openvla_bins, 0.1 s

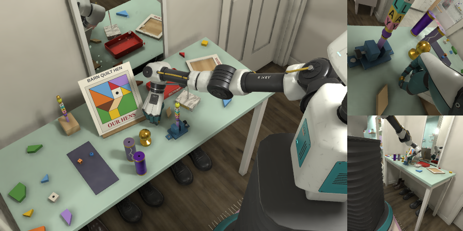R -68 23 1520, 2 62 78, -32 74 -59, 2, tips 15 34 124, 16 58 126, 6 44 69, -9 40 61, -21 39 55. Base. Camera 2019, -2 -62 -78

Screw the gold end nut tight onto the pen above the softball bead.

128 124 124 128 128 128 0 128 128 128 128 128 128 128 128 127 128 128 128 128 129 127 128 128 128
